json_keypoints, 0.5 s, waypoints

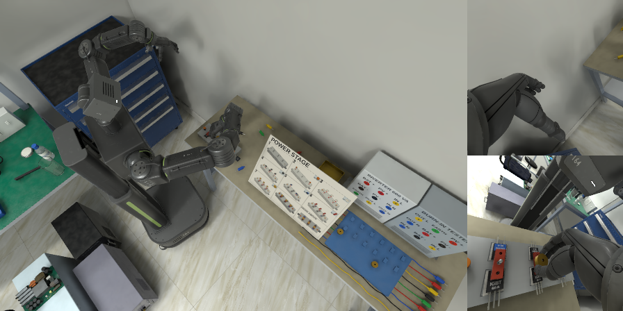R 445 -97 71, 0 0 -100, -92 39 0, 21, tips 13 23 104, 18 56 105, 3 58 105, -11 54 103, -23 56 92. L 448 331 312, 0 0 -100, -100 0 0, 81, tips 13 10 103, 18 -89 104, 3 -90 105, -11 -90 102, -24 -88 86. Base. Camera 174 -779 1211, 21 42 -88, 83 -56 -7
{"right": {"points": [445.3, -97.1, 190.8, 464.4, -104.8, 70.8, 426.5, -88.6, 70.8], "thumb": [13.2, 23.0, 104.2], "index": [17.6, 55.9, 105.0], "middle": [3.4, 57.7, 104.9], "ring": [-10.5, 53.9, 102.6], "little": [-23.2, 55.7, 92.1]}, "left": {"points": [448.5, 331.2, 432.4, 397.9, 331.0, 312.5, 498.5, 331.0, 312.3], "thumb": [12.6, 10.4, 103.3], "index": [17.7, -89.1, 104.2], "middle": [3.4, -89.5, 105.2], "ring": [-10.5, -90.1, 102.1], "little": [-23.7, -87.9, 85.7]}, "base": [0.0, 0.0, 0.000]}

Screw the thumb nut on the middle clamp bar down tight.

{"right": {"points": [443.5, -96.8, 190.7, 445.4, -109.3, 70.8, 442.8, -85.9, 70.6], "thumb": [14.8, 41.2, 98.8], "index": [17.0, 45.8, 102.0], "middle": [3.2, 51.2, 103.6], "ring": [-10.5, 51.5, 102.6], "little": [-23.1, 53.2, 92.1]}, "left": {"points": [448.7, 331.1, 432.2, 398.1, 330.9, 312.4, 498.7, 330.9, 312.1]}}
